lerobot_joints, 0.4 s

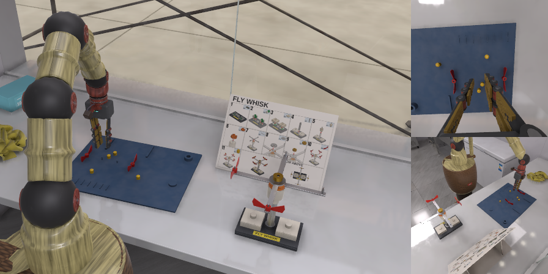R joints -24 30 28 79 -1 43 18, 619 260 118, 0 -1 -100, -11 99 -1, 28. Torso joints 261. Base. Camera -560 -587 1094, 78 29 -55, 37 -93 4
{"j1.pos": -23.9, "j2.pos": 30.0, "j3.pos": 27.6, "j4.pos": 78.9, "j5.pos": -0.5, "j6.pos": 43.3, "j7.pos": 18.0, "grip.pos": 21, "t1.pos": 261.5, "forward.pos": 0.0, "left.pos": 0.0, "turn_left.pos": 0.0}

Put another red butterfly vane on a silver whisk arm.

{"j1.pos": -29.8, "j2.pos": 39.1, "j3.pos": 25.2, "j4.pos": 69.8, "j5.pos": 0.2, "j6.pos": 45.3, "j7.pos": 22.8, "grip.pos": 21, "t1.pos": 261.5, "forward.pos": 0.0, "left.pos": -0.1, "turn_left.pos": 0.0}
